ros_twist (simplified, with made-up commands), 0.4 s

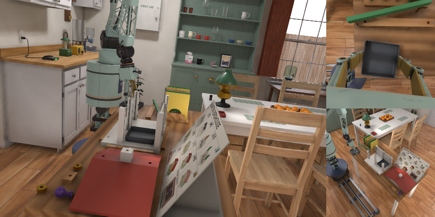R 319 -436 25, 22 -4 -97, -15 -99 0, 128. Base. Camera 594 -2062 496, -4 96 -28, 99 8 11

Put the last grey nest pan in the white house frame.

twist: {linear: {x: 0.002, y: -0.005, z: 0.018}, angular: {x: 0.00, y: 0.00, z: 0.00}}
gripper: {position: 0.122}
cmd_vel: {linear: {x: 0.000, y: 0.000}, angular: {z: 0.000}}
